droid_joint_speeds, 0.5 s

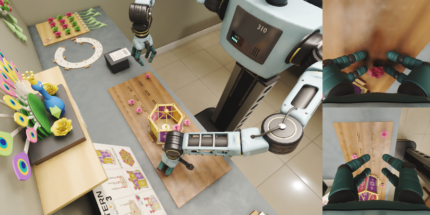R joints 106 70 -106 117 -86 86 46, 423 -286 210, 0 0 -100, -100 1 0, 25, tips 19 -20 131, 19 21 131, -19 21 131, -19 -21 131. L joints 74 23 -102 63 -95 67 63, 548 148 4, 0 0 -100, 94 34 0, 36, tips 19 26 110, 19 -26 111, -19 -26 111, -19 26 110. Torso joints 734. Base. Camera 709 322 789, -30 -47 -83, -85 53 0

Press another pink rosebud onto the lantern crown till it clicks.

[0.00, 0.00, 0.00, -0.01, 0.00, 0.00, 0.00, 0.77, 0.000, 0.000, 0.000, 0.000, 0.000, 0.000, 0.000, 0.000, 0.000, 0.000, 0.000, 0.000, 0.00, -0.01, 0.00, -0.02, 0.00, 0.00, -0.01, 0.75, 0.000, -0.009, -0.001, 0.000, 0.009, -0.003, 0.000, 0.009, -0.004, 0.000, -0.008, -0.002, 0.000, 0.000, 0.000, 0.000]
